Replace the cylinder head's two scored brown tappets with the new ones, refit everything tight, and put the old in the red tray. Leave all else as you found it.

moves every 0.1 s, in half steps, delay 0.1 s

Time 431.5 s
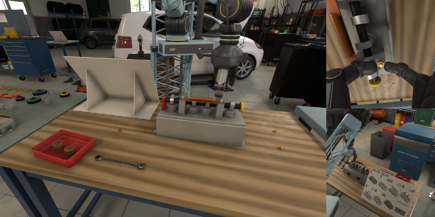C528 R553559388500600499542501591014t500480658i530625657m500517661r470622660e491419457

hold
Rr500502498
Rt500502500m500497500
Rt500505500m500495500
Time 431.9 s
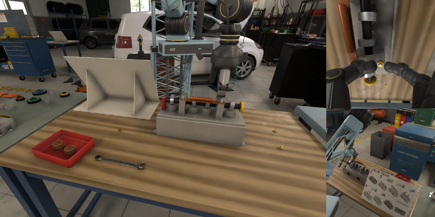C528 R553559388500600499526501597014t500480658i530625657m500517661r470625656e490420457

Rt500503498i500499501m500494497r500498502
R500500500500502500500t500501500i500500499m500498500r500499500
Rm500498499r500500499
R499500498500506500500t500502499i500498501m500494497r500497503
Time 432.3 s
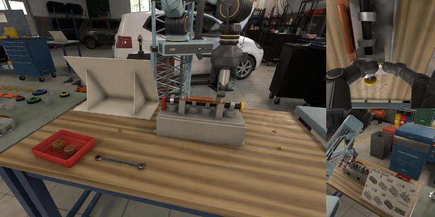C528 R553559388500600499526501597006t500484657i530624657m500513660r470624658e490420457

R499500498500516500500t500503498i500498502r500496504
R499500498500546500500t500503498i500497502m500493497r500493506
R500500500500576500500t500504498i500497502m500492496r500492506
R500500500500594500500i500495504m500491496r500492506
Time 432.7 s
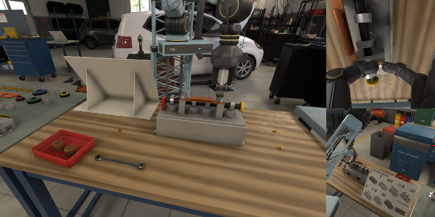C528 R553559388500600499540501592006t500484657i530618663m500513660r470619661e492419457

R499500498502596499500i500492505r500492506e542480506
R499502498502596499500i500492505m500492496r500492505
R499502498500596500500t500503498i500493504r500492505
R499502498501596502500i500492505m500493497r500492505
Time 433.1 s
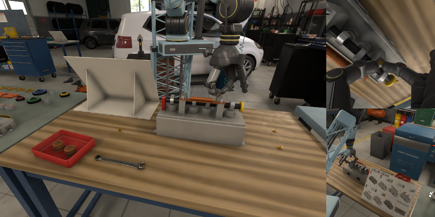C528 R553559388500600500588500547006t500484657i530609669m500513660r470610669e501414459

R499502498503596500500i500492505r500492505
R497502500502596499500t500503499i500493504m500494497e538488507
R497502500500596500500i500497501r500497501
R497502500500596500500
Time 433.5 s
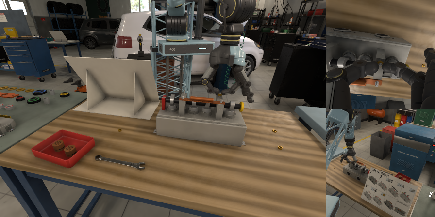C528 R553559388499600501598501479006t500484657i530600674m500513660r470600674e511410461

R498502501500596500500t500502499i500499500
R498502501500596500500i500498501r500498501
R498502501502594499500r500498501
R498502501502594499500
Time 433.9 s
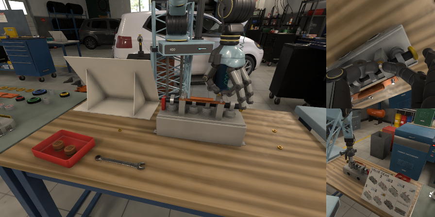C528 R553559388500600500562500422006t500484658i530598675m500513660r470599674e520408463

R498502501502596499500i500501500r500500499
R498502501501596502500e538496507
R498502501501590502500
R498502501500558500500
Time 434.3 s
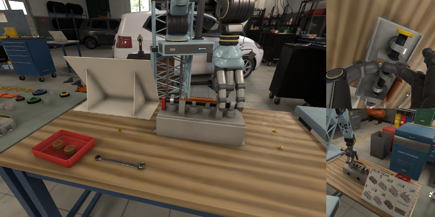C528 R552559388500600501498501400006t500484658i530599675m500513660r470597675e528406464

hold
Rr500499501
hold
Rm500496498
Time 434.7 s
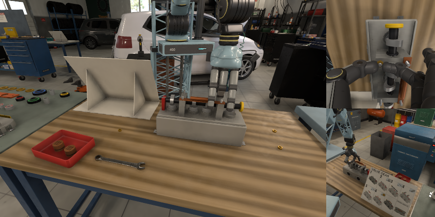C528 R552559388501600501473501404006t500484658i530599675m500513660r470598674e531406465

Rt500501500m500498500r500500499
R501502502500498500500t500499500m500501500r500501499
R501502502500492500500
R501502502500482500500t500498500
R500500500500452500500t500498500m500502500
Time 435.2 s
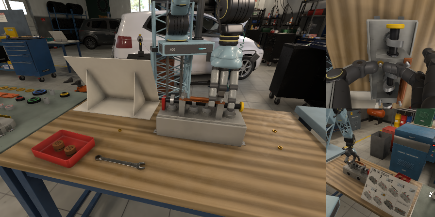C528 R552559388500600501477501403007t500483658i530599675m500514660r470598674e531406465

R500500500500422500500t500498500i500502499m500503500r500502499
R500500500500406500500m500503500
R500500500500404500500m500502500
R500498500498406501500i500511493r500511494
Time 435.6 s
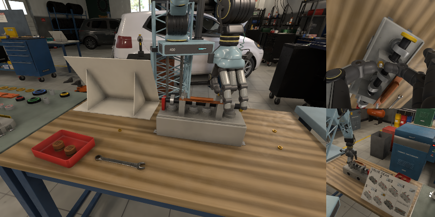C528 R553560388500600501530501405012t500481658i530600674m500517660r470599673e525407464

R500498500498406501500i500515490r500517490
R500500500500406500500i500516489
R500500500500404500500i500514490r500514490
R497500500500404500500i500510492r500510493
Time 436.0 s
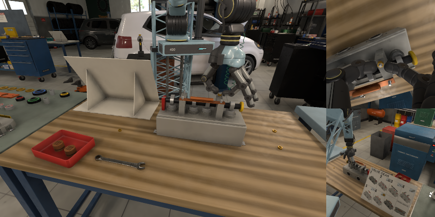C528 R553559388499600501584501445013t500481658i530616664m500517660r470615664e517409462

R498498501500406500500i500506495
R500500500500406500500i500503497r500503497
R502502499500406500500e451520489
R500500500500406500500i500501499r500501499
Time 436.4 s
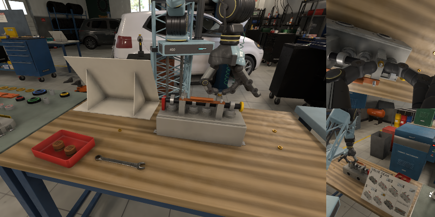C528 R552559388499600500599501511013t500481658i530624658m500517660r470623659e508411460

R500500500499406498500r500505496
R501500502500404500500r500505496
R500500500498404501500
R500500500498406501500
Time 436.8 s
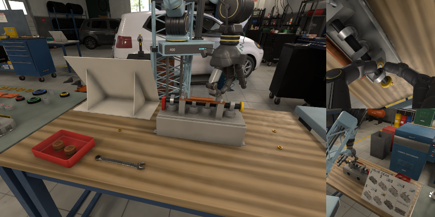C528 R553559388499600500570501571013t500481658i530624657m500517660r470625657e498416458

R498500501500412500500
R500500500500444500500e465520493
R499500498500478500500
hold
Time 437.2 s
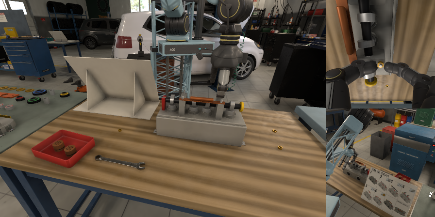C528 R552559388499600499527501596013t500481658i530624657m500517660r470623658e491420457

hold
Rt500502500m500499500
R500500500500502500500t500504500m500495500
Rt500503499i500498502m500495498r500500499
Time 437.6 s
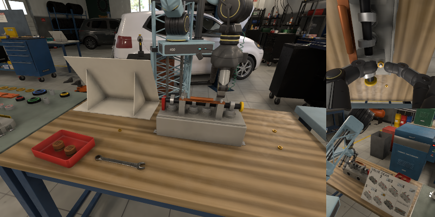C528 R552559388499600499526501596012t500482658i530624657m500517660r470623658e490421456

R500500500500504500500t500501500i500501500m500499500r500501499
R500500500499506498500t500499500m500500501r500502498
R500500500499514498500t500503498i500497503m500493497r500502499
R500500500500544500500t500508495i500494505m500486492r500497502
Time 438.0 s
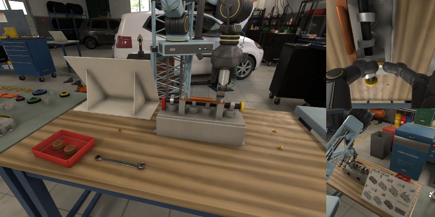C528 R553559388500600499530501595007t500483658i530624657m500514660r470622660e490420456

R500500500503576500500t500508496i500492507r500493505
R500500500502594499500t500505498i500491507m500490495r500492506
R500500500500596500500i500493505m500491495r500492506
R500500500500596500500i500494504r500492505
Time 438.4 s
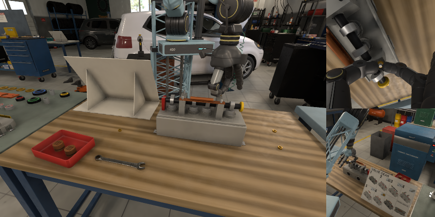C528 R553559388500600500574500567006t500484657i530614666m500513660r470615665e496417458

R500500500502596499500t500504498i500494504r500492505
R500500500502596499500i500494504m500492496r500492505
R500500500501594502500t500503498i500494503r500492505e541486507
R500500500501594502500m500493496r500492505
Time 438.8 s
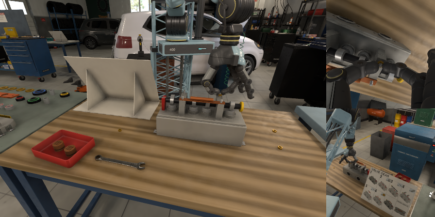C528 R553559388500600500600500504006t500484657i530606671m500513660r470605671e506412460

R498502501500596500500i500497502r500493503
R498502501502596499500i500495503
R498500501502596499500
R498502501500594500500i500499500m500492496r500498501
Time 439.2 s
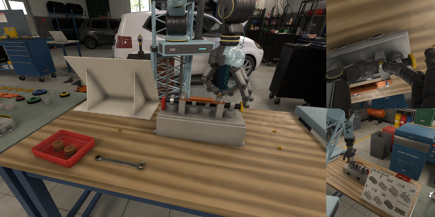C528 R553559388500600501585501447006t500484657i530602673m500513660r470597675e515409461

R498502501500594500500t500504498i500499500
R498502501500596500500
R498502501500596500500i500497501m500491496
R498502501500596500500
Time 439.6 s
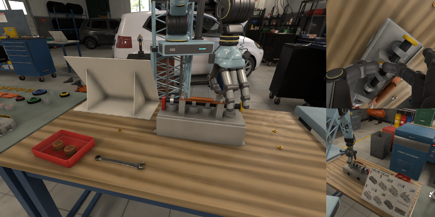C528 R553559388501600501532501405006t500484657i530599675m500513659r470595676e524407463

R500502500502588499500i500497501
R500502500500556500500
R500502500500522500500
Ri500499500m500493497
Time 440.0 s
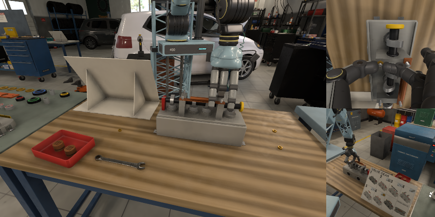C528 R553559388501600500473500404006t500484657i530595676m500513660r470595676e532406465

hold
Rt500503499m500495498
Rt500501499m500498499
R498502501500496500500t500499500i500501500m500501500
R500502500500490500500
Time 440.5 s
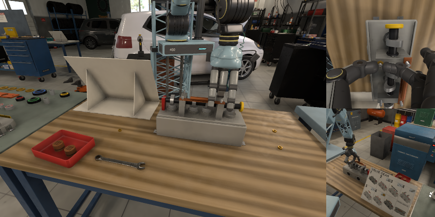C528 R553559388501600500472501404006t500484657i530594676m500513660r470595676e532406465

R500502500500482500500t500498500
R501500502500452500500m500502500
R501500502498422501500t500498500m500503500
R498500501498408501500e454506489
